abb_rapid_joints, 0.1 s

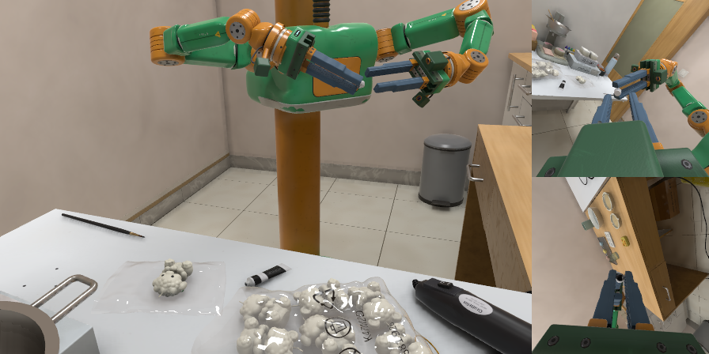R joints 8 98 9 131 122 -37 -76, 374 -121 927, 54 70 -46, -65 0 -76, 13. L joints 113 35 -131 99 -133 -45 -91, 374 -68 929, -1 -100 -2, -76 -1 65, 28. Torso joints 606. Camera 986 -540 1039, -87 34 -37, 38 92 -5
T_ROB_R: MoveAbsJ [8.1,97.7,9.2,131.1,122.0,-36.8,-75.7], vmax, fine, tool0;
T_ROB_R: g_MoveTo 13.3;
T_ROB_L: MoveAbsJ [113.1,34.8,-130.6,99.2,-132.8,-44.8,-90.6], vmax, fine, tool0;
T_ROB_L: g_MoveTo 27.9;
Set_torso [606.4];

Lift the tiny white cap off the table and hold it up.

T_ROB_R: MoveAbsJ [4.9,98.4,11.3,131.3,123.9,-33.6,-77.6], vmax, fine, tool0;
T_ROB_R: g_MoveTo 10.6;
T_ROB_L: MoveAbsJ [113.0,34.8,-130.6,99.2,-132.8,-44.7,-90.7], vmax, fine, tool0;
